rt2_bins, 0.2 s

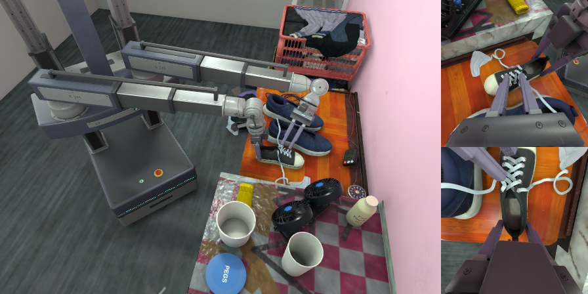R 570 414 32, 15 14 -98, 69 -72 0, 49. L 622 499 87, 22 -63 -75, -90 -43 9, 22. Camera 1034 -57 912, -52 31 -80, 53 85 -1

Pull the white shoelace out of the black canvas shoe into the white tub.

0 128 128 128 128 128 128 123 129 126 127 128 137 130 217
